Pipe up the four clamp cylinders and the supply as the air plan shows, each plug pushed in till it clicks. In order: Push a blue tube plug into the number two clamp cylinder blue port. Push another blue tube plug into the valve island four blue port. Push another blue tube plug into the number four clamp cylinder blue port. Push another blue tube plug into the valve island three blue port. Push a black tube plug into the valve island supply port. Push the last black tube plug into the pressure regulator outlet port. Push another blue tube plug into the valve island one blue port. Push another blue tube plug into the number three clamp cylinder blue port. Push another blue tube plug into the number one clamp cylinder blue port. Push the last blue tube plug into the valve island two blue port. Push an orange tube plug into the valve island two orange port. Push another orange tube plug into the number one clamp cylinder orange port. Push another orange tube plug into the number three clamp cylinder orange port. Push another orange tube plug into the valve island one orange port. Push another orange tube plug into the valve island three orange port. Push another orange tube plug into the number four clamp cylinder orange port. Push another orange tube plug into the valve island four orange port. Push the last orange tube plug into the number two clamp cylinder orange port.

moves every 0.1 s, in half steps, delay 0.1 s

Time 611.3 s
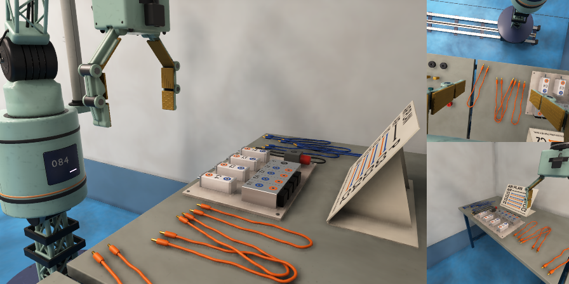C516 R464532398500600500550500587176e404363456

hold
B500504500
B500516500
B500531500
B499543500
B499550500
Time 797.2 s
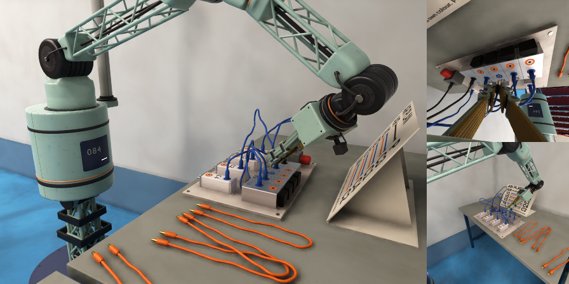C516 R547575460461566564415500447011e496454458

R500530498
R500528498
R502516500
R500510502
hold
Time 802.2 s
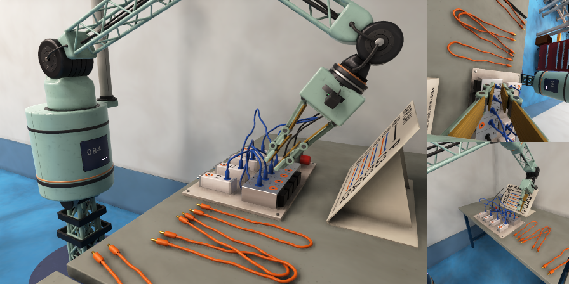C516 R541566433445581519431443545020e495442467

R476502484480526520500
R474502487480524520500
R472502489482524520500
R470502489482526520500
R468502487480526520500
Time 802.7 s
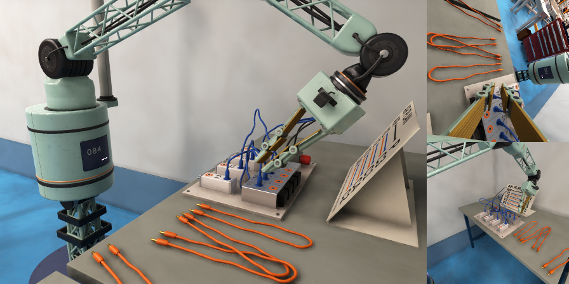C516 R534567429436575520456444570020e497448464

R468502489480526522500
R466502491482524522530
R466504491482524520500
R464500493480526520500
R462502491480526520500
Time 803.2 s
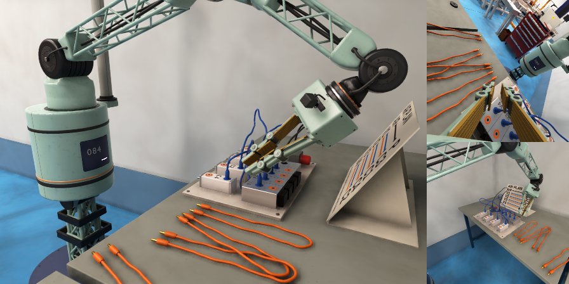C516 R524567426428566524488455588031e496454459

R460504491482526520500
R456502493482526520500
R456502495482526520500
R456500495482526520500
R454502495482526520500
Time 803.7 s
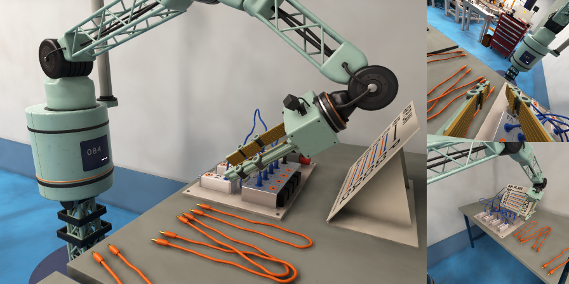C516 R513568424425558531515470594050e494456454

R452502497482526518500
R452502497482526518500
R450506497482526520500
R450518497482524518500
R460544497486518514500
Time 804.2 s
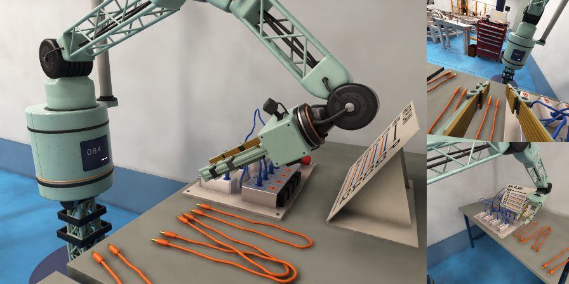C516 R500569423424551540542492590050e489456447

R476564498490512510500
R490566500
R494548500
R500526500
R502512500
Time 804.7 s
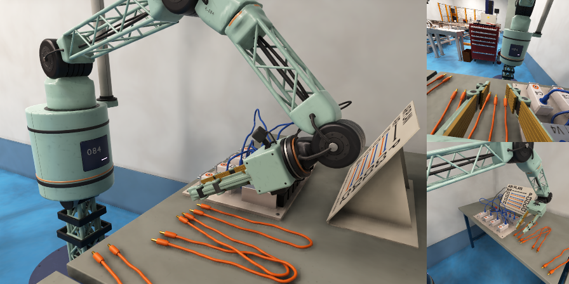C516 R495583423423548543549500587050e489465442

R500502500
hold
hold
hold
hold
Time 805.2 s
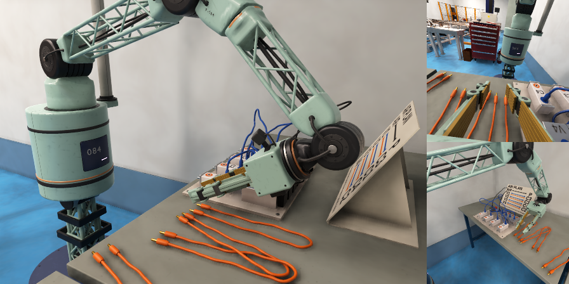C516 R495584423424549543549500587050e489466442

R500516500500502498472
R498530502498502496500
R498536502
R500532502
R500532500
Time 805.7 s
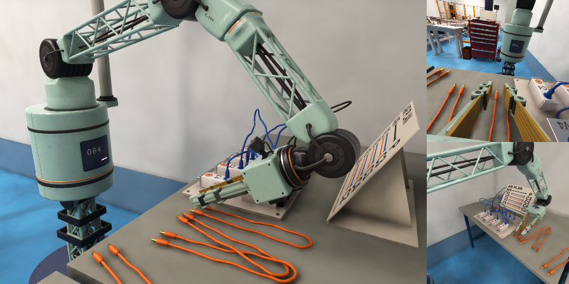C516 R495590423425550543550500587027e489468441

R500528500
R500520500
R500516500
R500510500
hold
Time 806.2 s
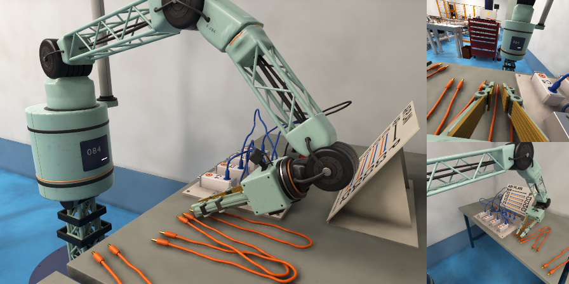C516 R495596423425550543550500587022e490474441

R500502500
R500500500500500500478
hold
R500500500
hold
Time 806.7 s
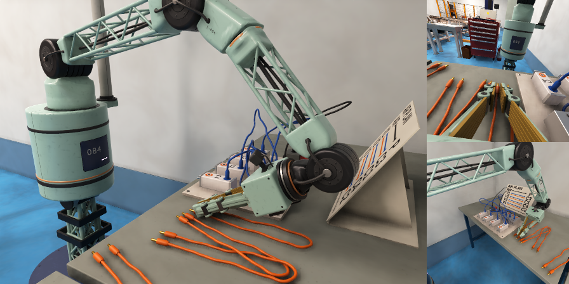C516 R495596423425550543550500587012e490474441

hold
hold
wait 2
R500482500
R502460500
R510428500500498498500
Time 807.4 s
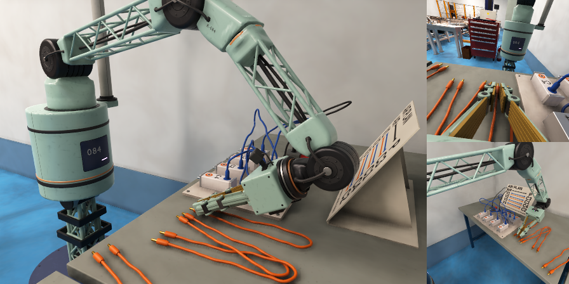C516 R495594423425550543550500587011e490473441

R518410500502496494500
R526414501508488488500
R530430503514480482500
R530448503516476480500
R524456504516474478500
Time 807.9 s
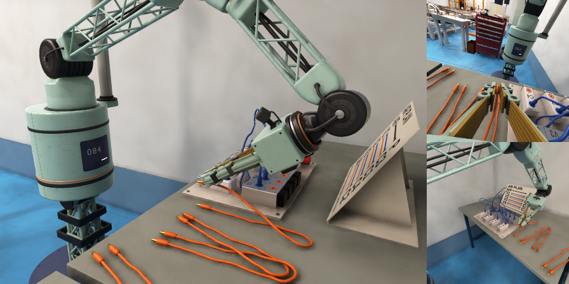C516 R501573424427556538539489591011e488455446

R522462502514476476500
R522464502514476476500
R524464502514476476500
R522464502514476476500
R522464502513476474500
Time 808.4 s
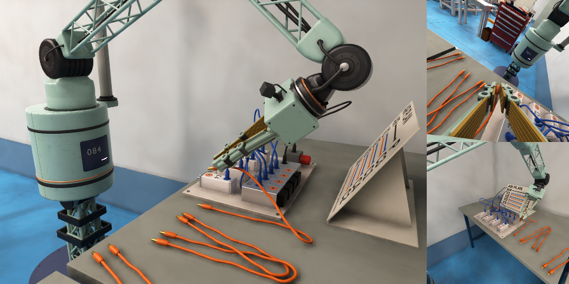C516 R507563424432567530512470595011e486439454

R522464502515476474500
R522464502515476474500
R522466500514478476500
R522466502514478476500
R522470504515476474500
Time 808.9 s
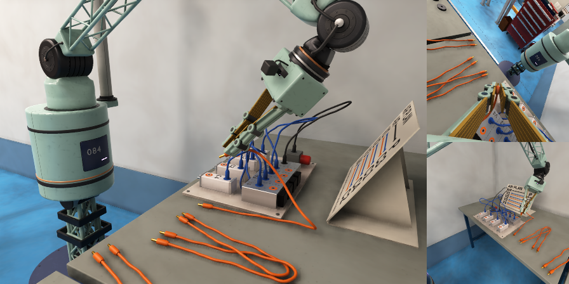C516 R513554425443578525482458589011e481425459

R522474506515476474500
R522478506513476474500
R522486510513476474500
R524490512515478474500
R524496516515478474500
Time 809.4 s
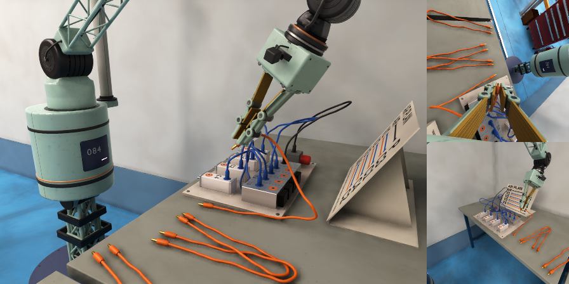C516 R519548427456586525452454575011e475414463

R524502516515476474500
R524506520513476474500
R524512522515478474500
R524514522515478474500
R524514522515478474500
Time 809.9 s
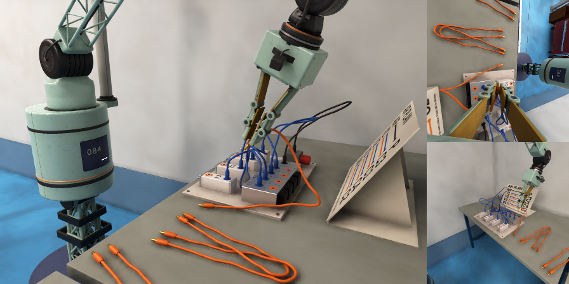C516 R526550432470591529427458554011e471409464

R524514524515476474500
R526514521515476474500
R526516521515478474500
R528516521515478474500
R528516521515478472500
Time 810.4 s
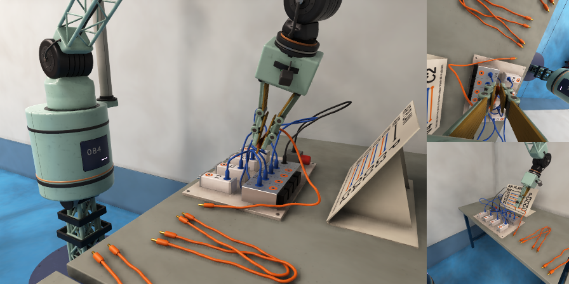C516 R533554438483592536409471530011e470408464

R528516521515478472500
R530516521515478474500
R534518521515476474500
R545524529516478476500
R555532537516480478500
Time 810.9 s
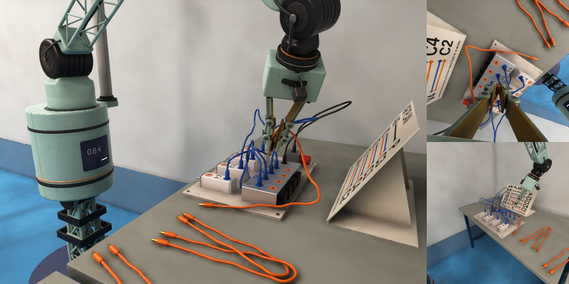C516 R542559444494589546401491505011e471411461

R555544541510488484500
R545554537
R531552527
R516544518
R504526508
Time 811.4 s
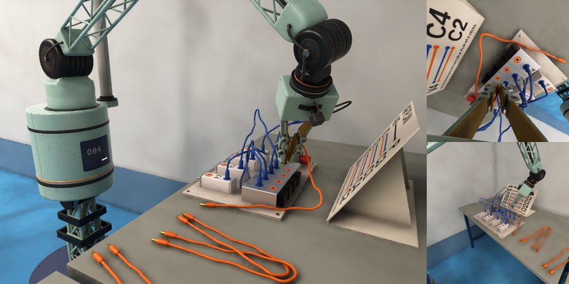C516 R553571453497586551400499496011e480422461

R500512504
hold
hold
hold
hold
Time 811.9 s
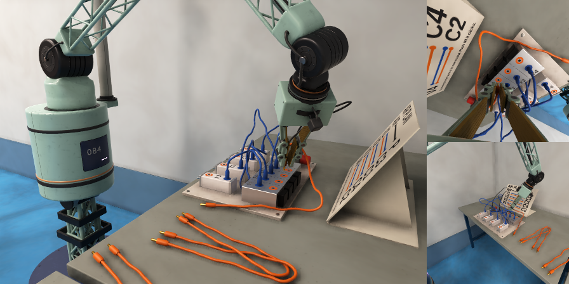C516 R553573454499586551400500497011e480423461

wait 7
R502510498
R502520498
R500528500
R500526500
R500516500
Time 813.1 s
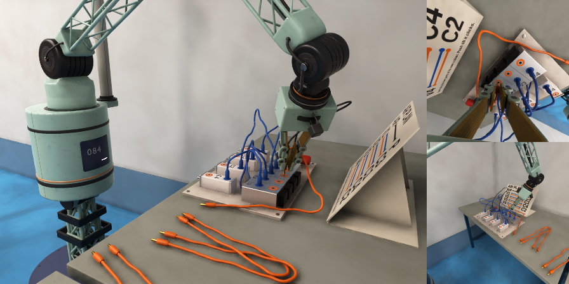C516 R553577454498586551400499497011e482426460

hold
hold
hold
R500510498
R500518498
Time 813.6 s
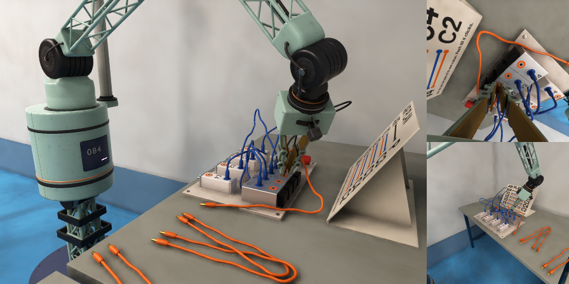C516 R553579454499586551400500497011e482427460

R500522498
R500522498
hold
hold
R500506500496500500514
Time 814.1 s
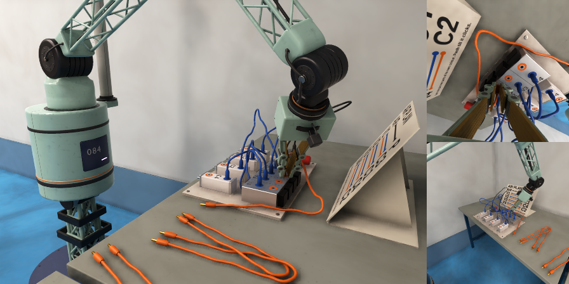C516 R553582454498585552400500497011e483429458

R500500500496500500509
hold
R500498500
hold
R500498500500500500500
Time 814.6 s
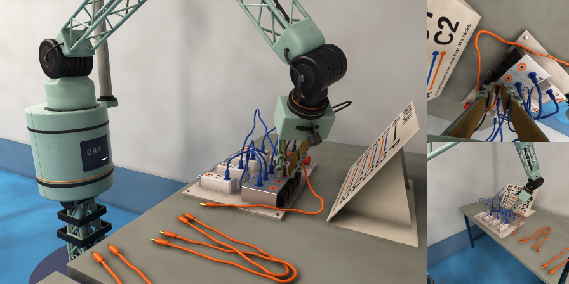C516 R553582454499586551400500497020e483428459

R500500500
hold
hold
R502484490
R502464480
R499438464
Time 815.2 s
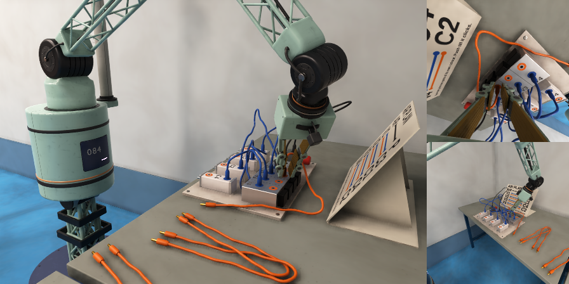C516 R554580453499586551400500497020e482428459

R501426454498502504500
R501444458492510512500
R503474468486518522500
R502496476485522526500
R498500478485522526500
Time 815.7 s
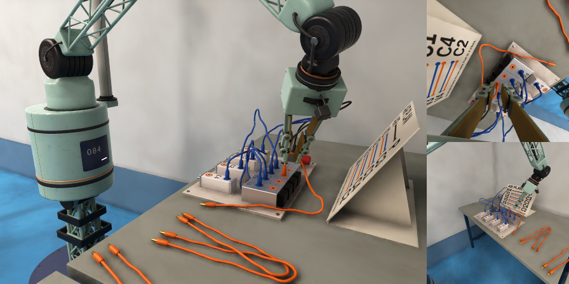C516 R554566443496588546400492505020e479423459

R494500480483522526500
R494500480483522526500
R492500482483522526500
R488500484483522526500
R486500486483522526500
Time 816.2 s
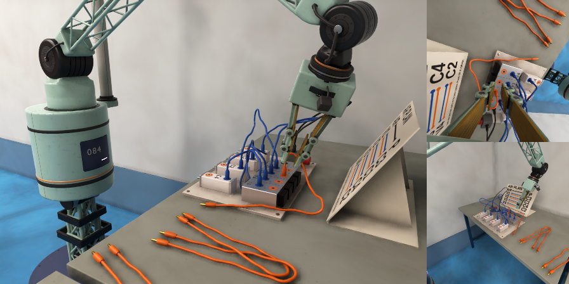C516 R552566437483592536408472529020e483425462

R484502486483520528500
R480502488483520528500
R478502490483522528500
R476500492483522526500
R474502493483520526500
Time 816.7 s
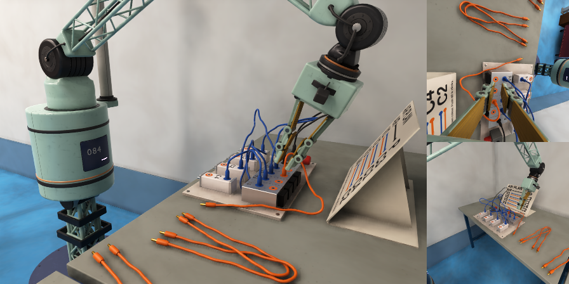C516 R547566433467591527426458553020e487430464

R470504493483520528500
R468504493483522528530
R464504495483522526500
R462502497485520526500
R460502499485520528500
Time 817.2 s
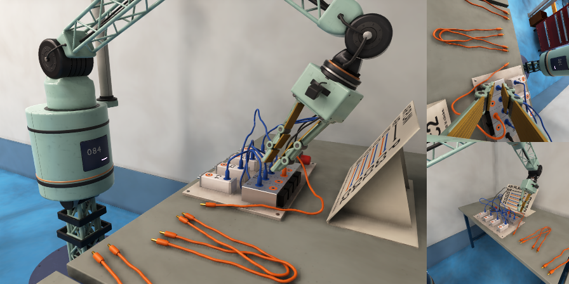C516 R538566431450584521453454575035e491436465

R456504499485522528500
R452502503485522528500
R450502501485522528500
R450504503485522528500
R446504503485520528500
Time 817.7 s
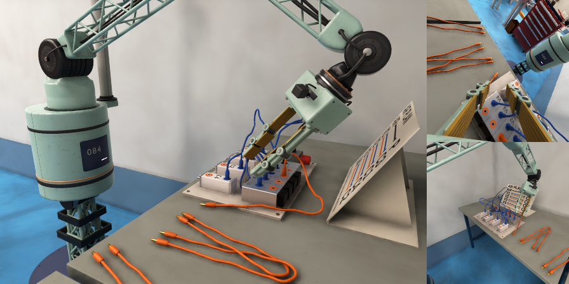C516 R526566431436574521481458589050e493442463

R442504505485520528500
R440506507485522526500
R436508507485522526500
R436516507487522526500
R450540507490516522500
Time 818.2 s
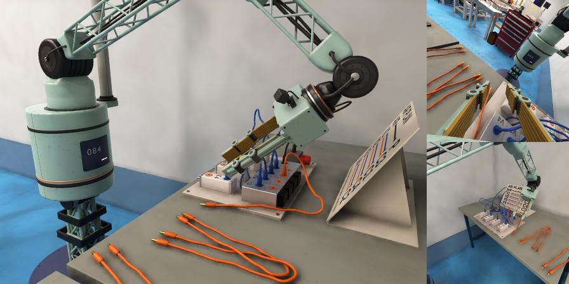C516 R511568432426562524506471595050e493444461

R468562505494510514500
R486564502498506508500
R494550500
R500528500
R500512502
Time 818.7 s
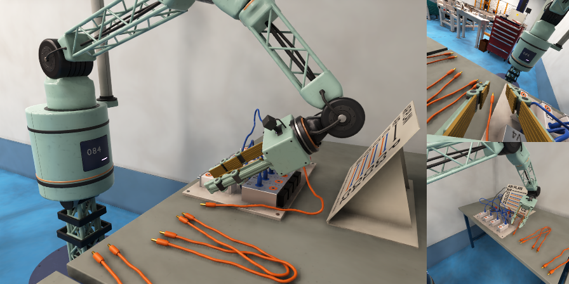C516 R503581433421554529519477595050e495456456

hold
hold
hold
R500500500
hold
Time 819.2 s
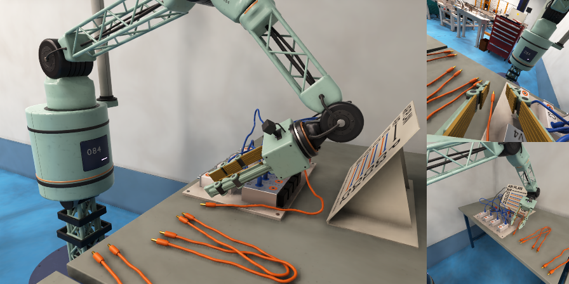C516 R503583433421555528519477596050e495457456

hold
R496516502498500492469
R494530504496500486500
R494534502
R500534500
R500532500
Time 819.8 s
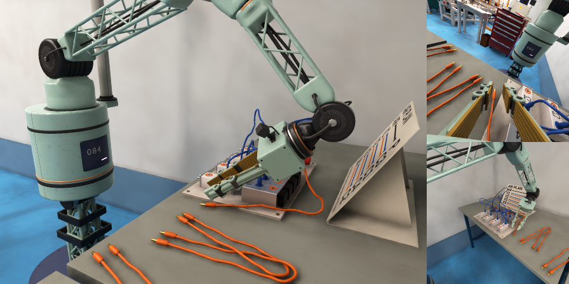C516 R502587434425560527517478596023e495455456

R500526500
R500520498
R500514498
R500510500
R500506500
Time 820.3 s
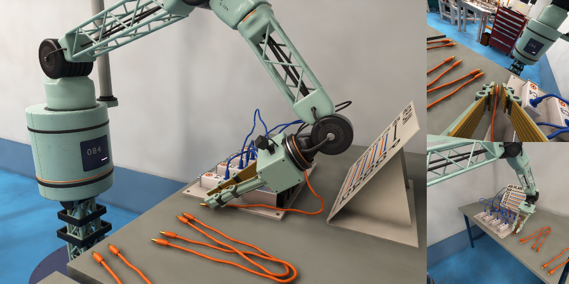C516 R502594434425560528517478596019e496459455

R500502498494500500500
R500502496488500500500
R500502494484500502500
R498502494482500502500
R498502494482500502500
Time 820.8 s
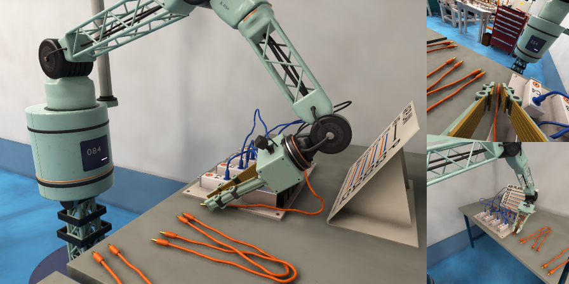C516 R502595433424561523518485597019e496459456

R500500494482498502500
R502502494484498502500
R500500496490500502500
R498500498494500502500
R500502502
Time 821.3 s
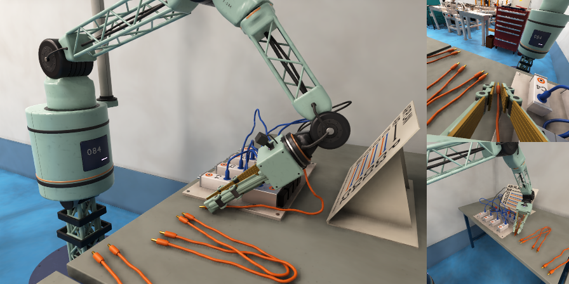C516 R502596431423562515518499598019e498457460

hold
hold
R500500500500500500481
hold
hold
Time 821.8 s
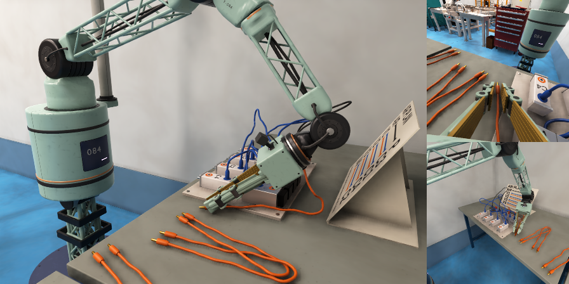C516 R502596431423562514518500598019e498457460

hold
hold
hold
hold
hold
R500480500
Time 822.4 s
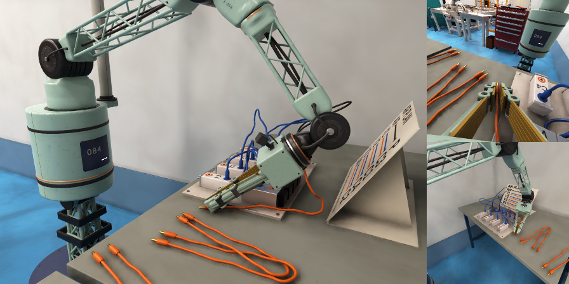C516 R502596431423562514518500598011e498457460

R500458500
R500426500
R504404498500502498500
R516394492496506496500
R530398481490510494500
